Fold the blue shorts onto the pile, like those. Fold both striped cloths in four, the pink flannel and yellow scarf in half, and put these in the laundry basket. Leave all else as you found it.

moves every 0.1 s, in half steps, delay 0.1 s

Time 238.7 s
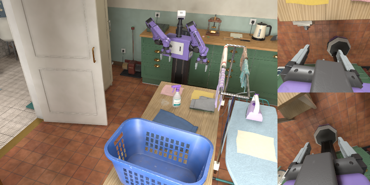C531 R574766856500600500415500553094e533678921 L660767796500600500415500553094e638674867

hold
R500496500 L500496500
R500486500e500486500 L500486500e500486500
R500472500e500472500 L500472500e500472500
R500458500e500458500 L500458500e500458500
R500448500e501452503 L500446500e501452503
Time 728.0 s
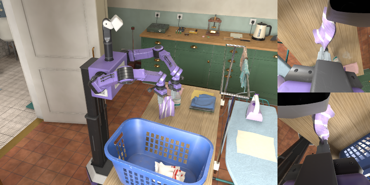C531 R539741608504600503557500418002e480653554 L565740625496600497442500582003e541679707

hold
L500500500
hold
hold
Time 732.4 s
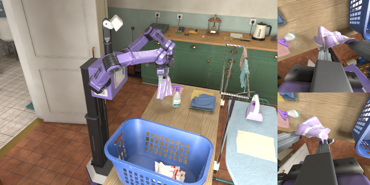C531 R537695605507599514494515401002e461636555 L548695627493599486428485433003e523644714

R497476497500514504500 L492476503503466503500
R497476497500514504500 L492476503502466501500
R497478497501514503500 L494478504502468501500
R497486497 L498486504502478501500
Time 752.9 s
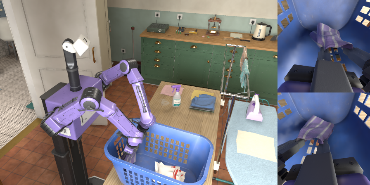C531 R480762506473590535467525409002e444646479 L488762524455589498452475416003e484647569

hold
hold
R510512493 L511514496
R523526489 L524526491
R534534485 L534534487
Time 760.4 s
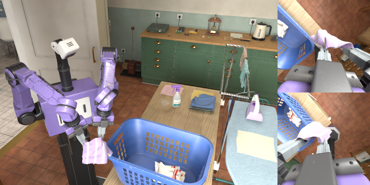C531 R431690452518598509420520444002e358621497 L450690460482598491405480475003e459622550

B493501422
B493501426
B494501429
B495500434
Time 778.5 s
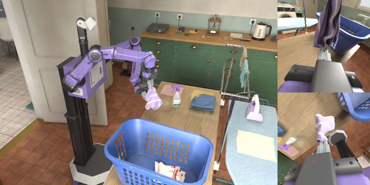C531 R520702597508600502429507430002e432636593 L516736613541532415410500457002e492666726

R503508508500464491500 L511474523509510504500
R502508510501464489500 L513472524509510504500
R502508510501464489500 L513470524509510504500
R501508512501462489500 L513468524509512504500
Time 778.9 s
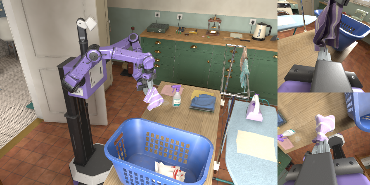C531 R520704598513599505448511415002e430635591 L518731618534538414407500463002e488662733

R502508510501462489500 L511466523511512505500
R503510512501462487500 L514464522512512503500
R502512514502462486500 L514460522512512503500
R502512519503462484500 L514454522512512503500
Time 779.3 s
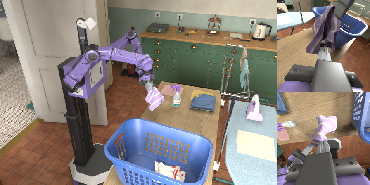C531 R521706601520598509472515405002e429634587 L521724622527545415405500470002e484658739

R504514520503462484500 L513448524512512503500
R506514525504462482500 L516442523513512501500
R508516526504462482500 L516438523513514501500
R507516528502460481500 L517434521514514502500
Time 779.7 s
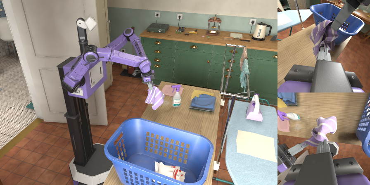C531 R522708605527595517498518402002e427634582 L524714627519552417402501478002e479654743

R507518528502460481500 L515432520514514502500
R506516529504460482500 L515434520514514502500
R505514527504460482500 L513438519512514503500
R505514522504460482500 L512444517512514503500
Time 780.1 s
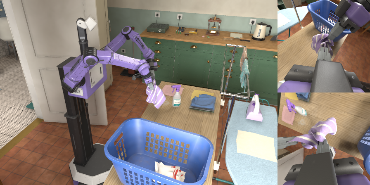C531 R523712610532591526526519405002e428636576 L527701631511559420401501487002e476651744

R506512520504462482500 L511452514513512501500
R505512513504462482500 L508462510513512501500
R501510507502464481510 L507472508513512501500
R499508502502470481509 L506480505508510502500
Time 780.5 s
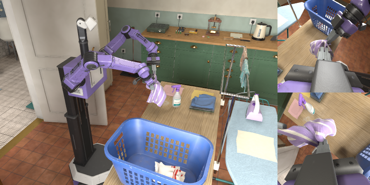C531 R524713613535587536547517413002e429639571 L528694633505565424400501494002e476649742

R498508499503478484516 L503486503506506501500
R500504500505484485500 L501492503504504502500
R499502502505486485514 L500494504
R499502502505486485500 L501494503502504501500
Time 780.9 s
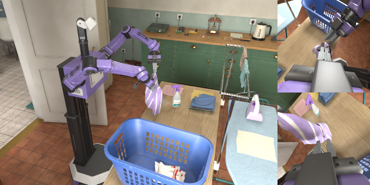C531 R524715613539581544562512422030e428643562 L529692634501568427400500498002e476648740

R500502500504486486506 L503494503503504499500
R498504499507486485500 L503490503507504499500
R498506499508486484503 L505486504509506500500
R496508498510486483500 L506474507513508500500
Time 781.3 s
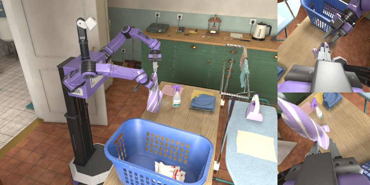C531 R524716614542575550570508429039e427647555 L530690634500571429400500501002e476647738

R492510498513484482500 L509462513516512499500
R487514499515484481500 L513444519519512498500
R485516500516484479504 L516434523521512498500
R482518501517484482500 L519422526521512498500
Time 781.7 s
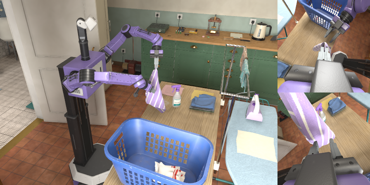C531 R522718613546565561577505437043e425656545 L532681638496578438400501508002e476644732

R478522499515484481500 L520414529519512498500
R478524499515484481500 L521406532519512498500
R478522499515486483500 L521410532518512499500
R485514500509490489500 L514438522512508499500
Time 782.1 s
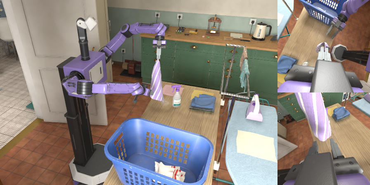C531 R518722613546553571584501445043e422669536 L536664644492585448401500515002e477640721

R492506498505496494503 L507472510
hold
hold
hold
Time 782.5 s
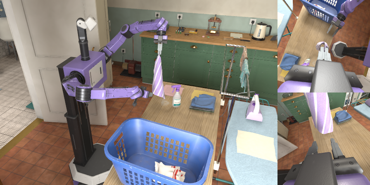C531 R517723613546550573585500447046e421672534 L537660645492586450401500517002e477640718

hold
hold
hold
hold
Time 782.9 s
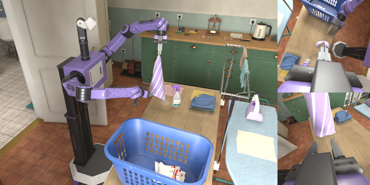C531 R517723613546550573585500447046e421672534 L537660645492586450401500517002e477640719

hold
hold
hold
hold
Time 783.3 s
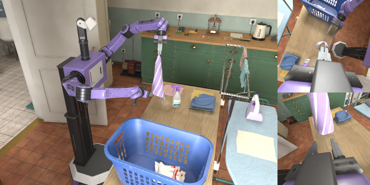C531 R517723613546550573585500447046e421672534 L537660645492586450401500517002e477640719

hold
hold
hold
hold
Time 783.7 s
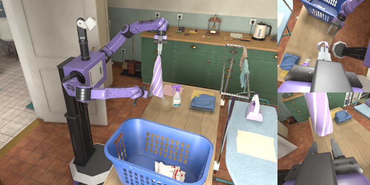C531 R517723613546550573585500447046e421672534 L537660645492586450401500517002e477640719

hold
hold
hold
hold
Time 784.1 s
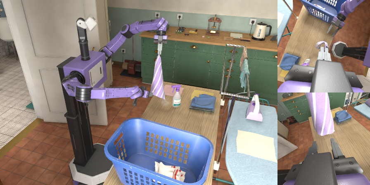C531 R517723613546550573585500447046e421672534 L537660645492586450401500517002e477640719

hold
hold
hold
hold
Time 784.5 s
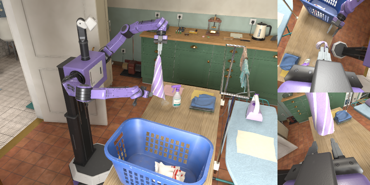C531 R517723613546550573585500447046e421672534 L537660645492586450401500517002e477640719

hold
hold
hold
hold
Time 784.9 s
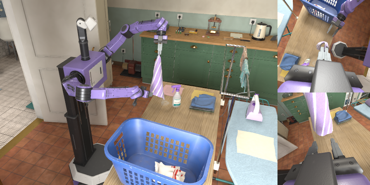C531 R517723613546550573585500447046e421672534 L537660645492586450401500517002e477640719

hold
hold
hold
hold
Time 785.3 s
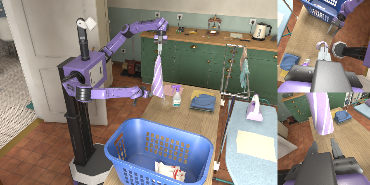C531 R517723613546550573585500447046e421672534 L537660645492586450401500517002e477640719

hold
hold
hold
hold
